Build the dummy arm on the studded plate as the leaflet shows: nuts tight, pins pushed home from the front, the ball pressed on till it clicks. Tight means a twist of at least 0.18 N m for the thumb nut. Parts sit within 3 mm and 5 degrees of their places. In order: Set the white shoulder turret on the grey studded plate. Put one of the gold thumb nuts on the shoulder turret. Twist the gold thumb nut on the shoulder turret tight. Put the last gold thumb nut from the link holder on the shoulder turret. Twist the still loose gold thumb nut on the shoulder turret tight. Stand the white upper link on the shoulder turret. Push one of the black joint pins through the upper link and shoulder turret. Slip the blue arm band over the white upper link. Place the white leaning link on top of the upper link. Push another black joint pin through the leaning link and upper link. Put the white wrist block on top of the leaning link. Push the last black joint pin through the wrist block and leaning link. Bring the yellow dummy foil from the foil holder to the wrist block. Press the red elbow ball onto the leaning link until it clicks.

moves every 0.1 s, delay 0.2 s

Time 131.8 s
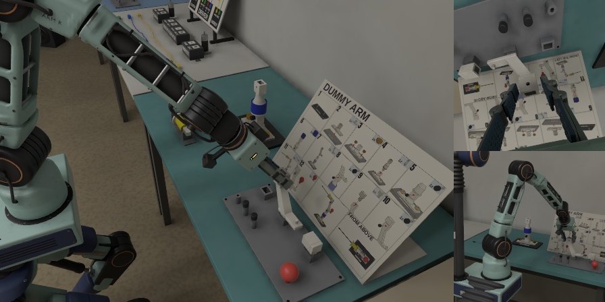C540 R531646402558578522459505591048e420538392

hold
R500499500500500500475
hold
hold
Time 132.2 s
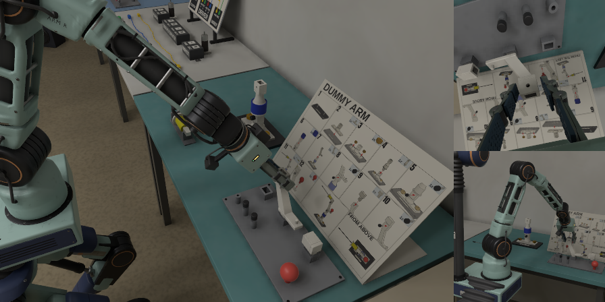C540 R532647402558578522459505591048e421539392

hold
hold
hold
hold
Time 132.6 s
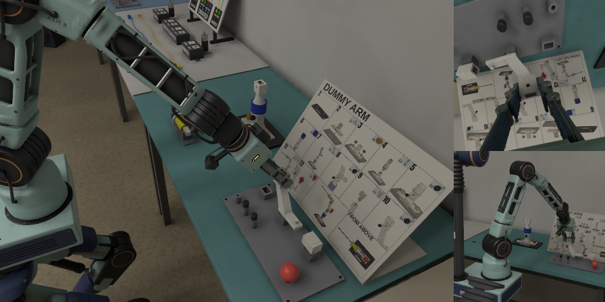C540 R532647402558578522459505591032e421539392

hold
R500496500
R499490500
R500481502
R501474504
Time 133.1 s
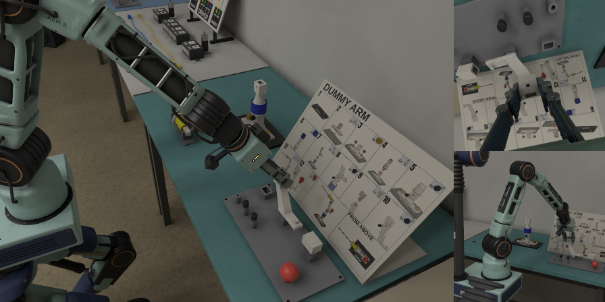C540 R532647402558578522459505591032e421539392

R503470510
R506469518
R510469529
R511471537
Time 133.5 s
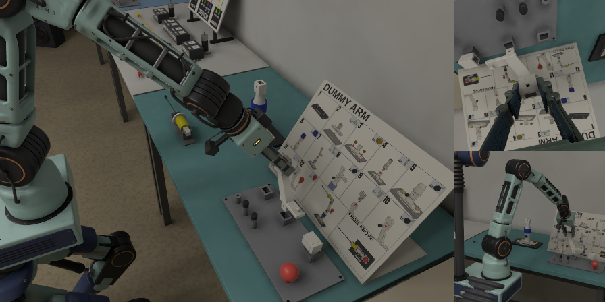C540 R532636404558578522459505591032e416537395

R508474541501500500500
R505475543
R503476544
R502478546
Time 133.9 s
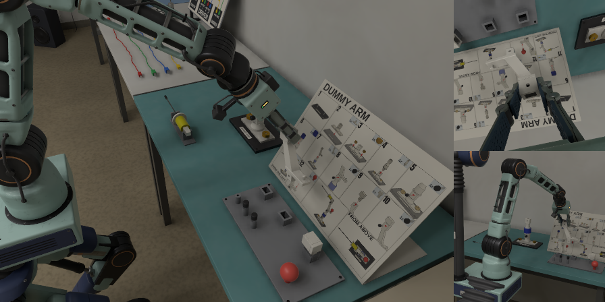C540 R536624419558578522459504591032e414536399

R500479548501500500500
R498479548502500500500
R497480547
R497481547
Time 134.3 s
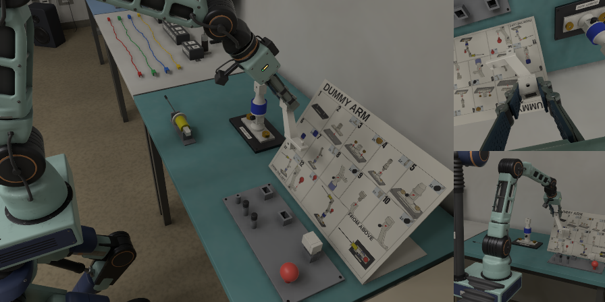C540 R537614439558578523459504591032e413537404

R495482548
R494484548501500500500
R493484548
R492485549502500500500
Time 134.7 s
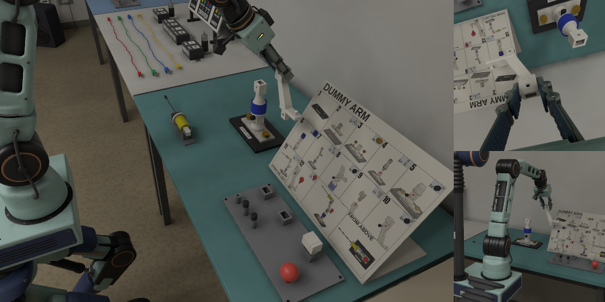C540 R535606459558578524459502591032e414538410

R489487548
R486490547501499499500
R483495543501499499500
R481501536
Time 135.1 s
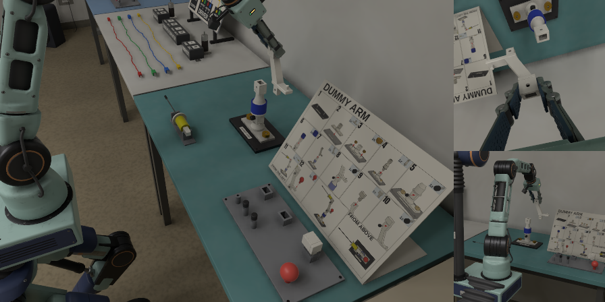C540 R532599481557578525460501592032e416540418

R483503524501500500500
R488504514
R494503505
hold
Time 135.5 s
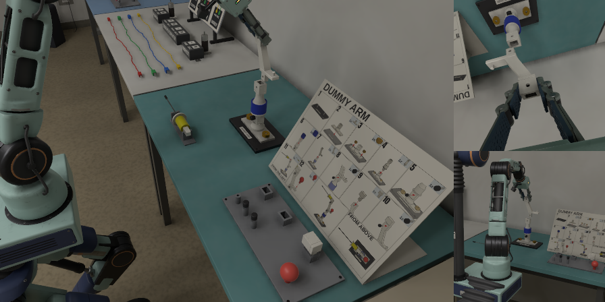C540 R524599496558577526459500591032e414542424

hold
hold
hold
R500502501
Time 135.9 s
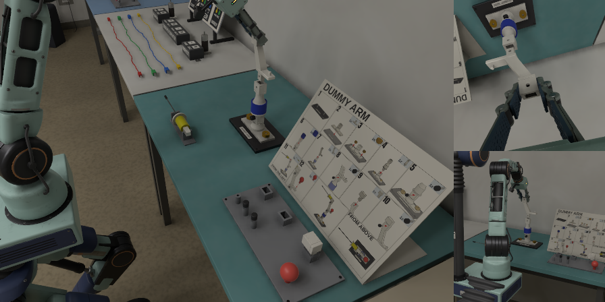C540 R522599498558577526459500591032e413541424

R500505501499500501500
R500508500
R500508500
hold
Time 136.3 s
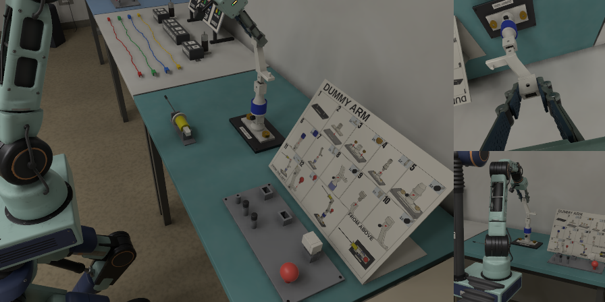C540 R522601498557578525459500591032e414542424

R500501500
hold
hold
R500507500
R500513500
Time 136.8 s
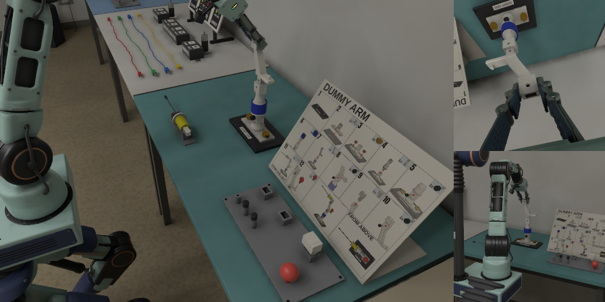C540 R522603498557578525459500591032e414542425

R500515500
R500511500
R500506500
R500502500
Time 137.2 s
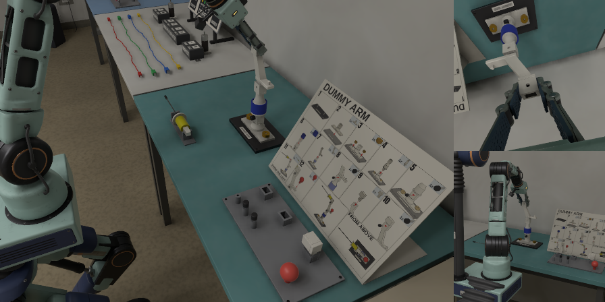C540 R522608498557578525459500591032e414542425

hold
hold
R500501500500500500514
hold
hold
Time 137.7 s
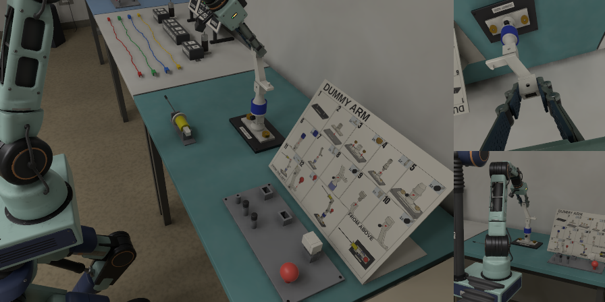C540 R522608498557578525459500591032e414542425

hold
hold
hold
R497495498
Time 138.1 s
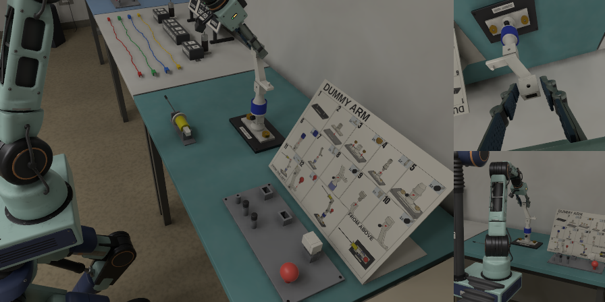C540 R522609498557578525459500591046e414542425

R493489496
R486480493
R481476490499499500484
R480478483494496499500
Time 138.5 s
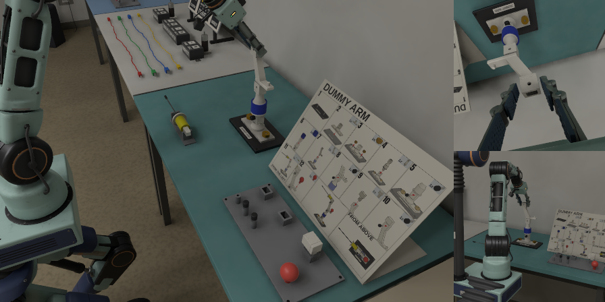C540 R521606497557578525459500591046e413541424

R484487476488492498500
R490502467482487497500
R494515460477484497500
R496524456473482498500
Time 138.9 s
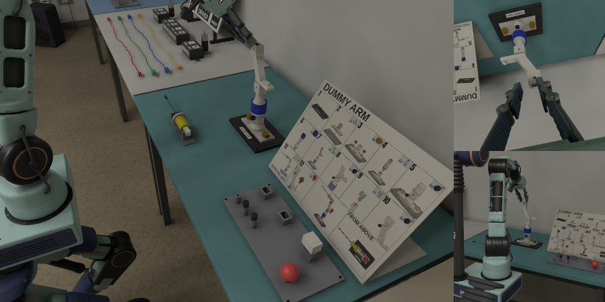C540 R513598490557579522453509588030e407537417

R497528455472480498500
R497529456473480499500
R497529456473481500500
R497530457473481501500
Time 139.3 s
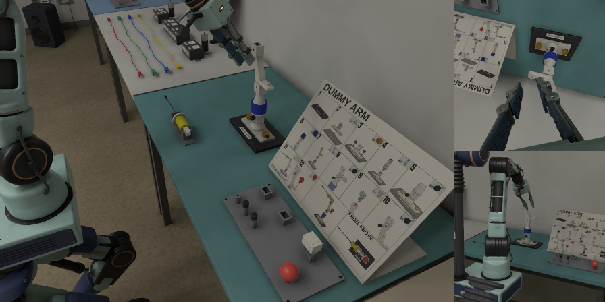C540 R511607471557582508433540563030e404536411

R497531457473481503500
R497531457473481504500
R497531457473481504500
R497532457474481505500
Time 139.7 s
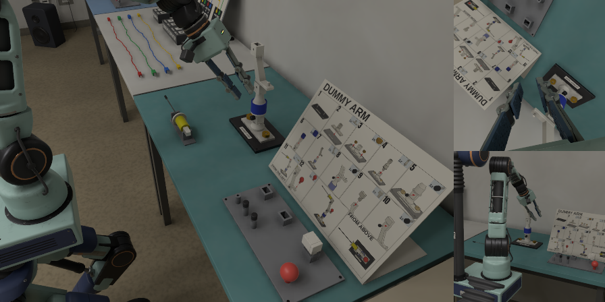C540 R510620452556582492420557521030e403535409

R497531458475482506500
R497532458475483507500
R497532459475483508500
R497533459475483509500
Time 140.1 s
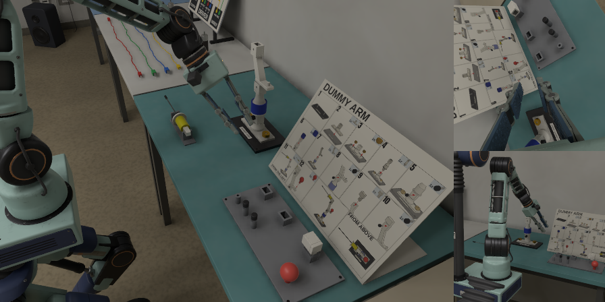C540 R509633434555580476417550475030e405535409

R497534460476483510500
R497534463478485510500
R497531468481487509500
R498523477486491506500
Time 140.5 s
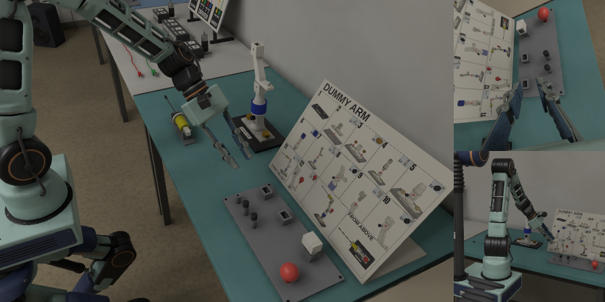C540 R508648416553575461423523440030e410538414

R499514486491495504500
R499507494
hold
hold
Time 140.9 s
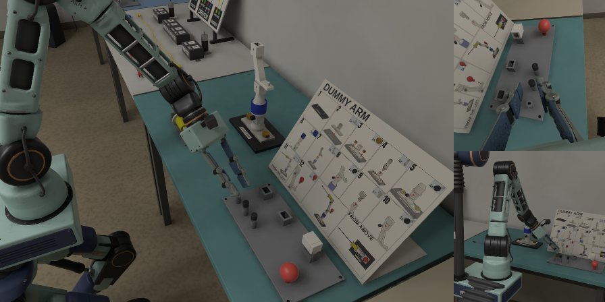C540 R507658405552571453432501427030e417541420

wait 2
R500500500
R502502498
R504506496
R507510493500499500500
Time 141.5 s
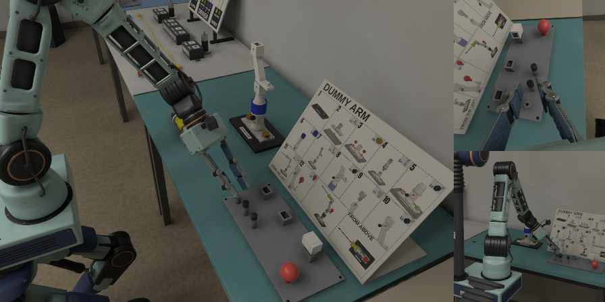C540 R507659405552571452432500427030e417541420

R510513491
R509512492
R506508495
R502504497
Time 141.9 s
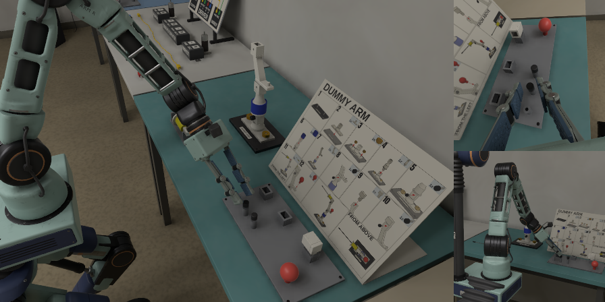C540 R510663402552571453433500426030e421543422

R501501499
R500500500
R500500500500500500478
hold
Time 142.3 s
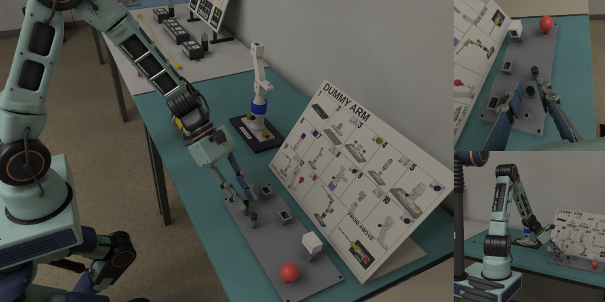C540 R511665401552571453433500426030e423545423

hold
hold
hold
hold
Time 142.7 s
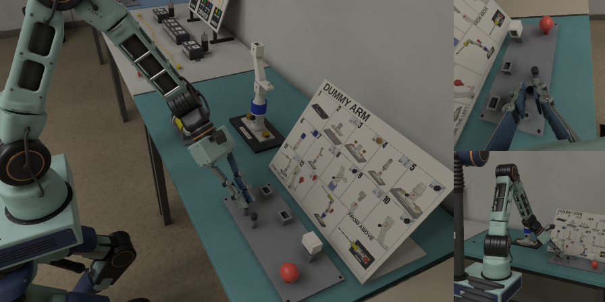C540 R511665401552571453433500426015e423545423

hold
hold
R500495500
R500490500
R500482500
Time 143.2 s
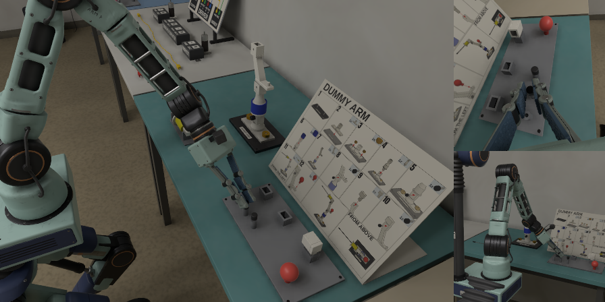C540 R511665401552571453433500426014e423545423

R500476501501501499500
R500474508504503497500
R500477515509506495500
R500483527515511491500
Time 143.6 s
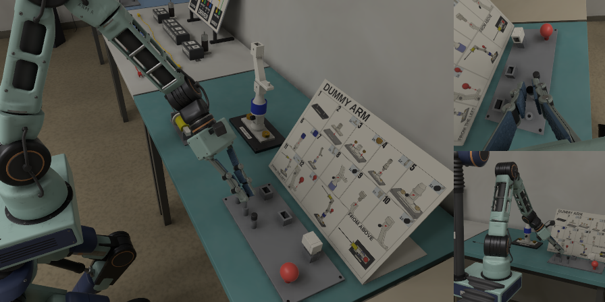C540 R511658401553571453432501426014e419542419

R499488536521514488500
R499491542524516487500
R499491544526518487500
R499492544527518489500
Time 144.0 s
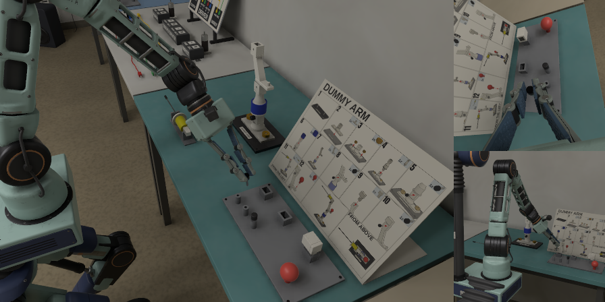C540 R511650412555573461424525440014e413538415

R499492545528518489500
R499492544528518490500
R499492546529519491500
R498491547530519492500
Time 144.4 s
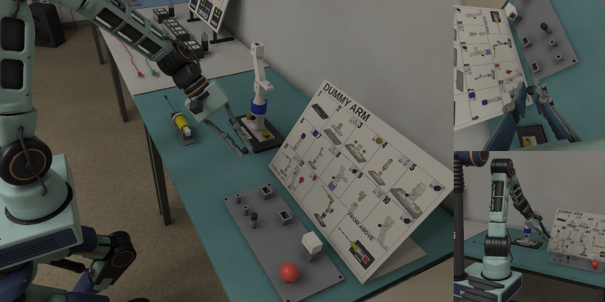C540 R510646431560576475420556479014e409537415

R498491546530519493500
R499491545530519494500
R499492545529518495500e494502510
R499491545529518496500e494502511
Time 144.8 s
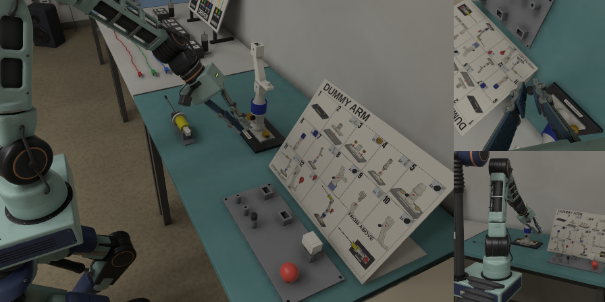C540 R510642451564576490428564528014e407537416

R498491545530518497500e495502511
R499491541529516498500
R499493537526514499500
R500494528519511500500
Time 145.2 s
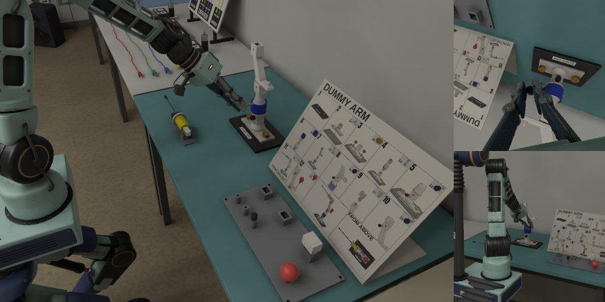C540 R509639471568573505446545571014e405538421

R500496517512507500500
R499498508506503500500
hold
hold
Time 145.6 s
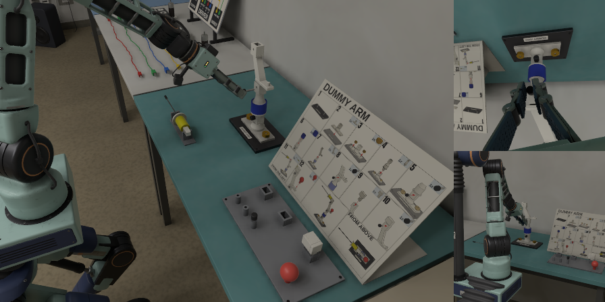C540 R509636483570570514460522589014e404539425

hold
R501501500501499498500
R502501500502499497500
R502501501
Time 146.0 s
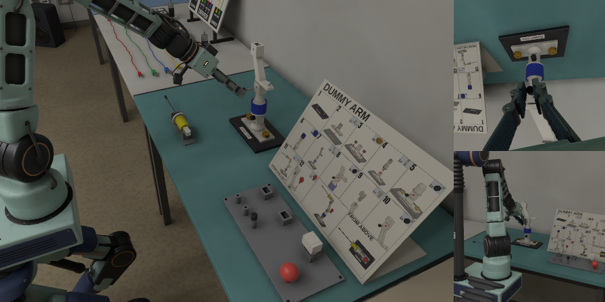C540 R509636484570569515460520589014e403539425

R503500502500500499500
R505500502
R506500502
R508499503499500501500
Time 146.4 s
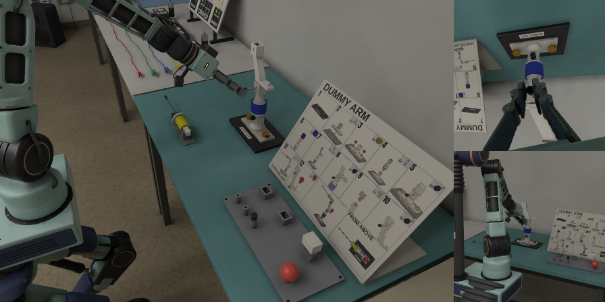C540 R510636484572567517460520589014e403540426

R509497504499500503500
R506498503499500503500
hold
hold
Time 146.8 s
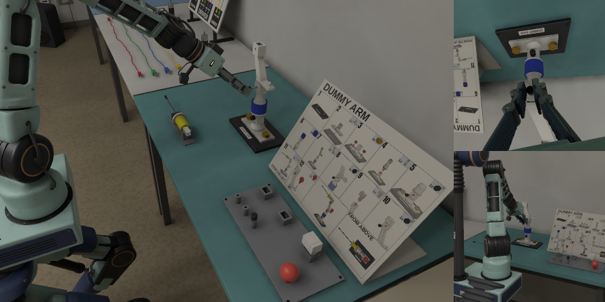C540 R513636485570570516460520589014e406541427

R500500500
hold
R501500500
R505500502
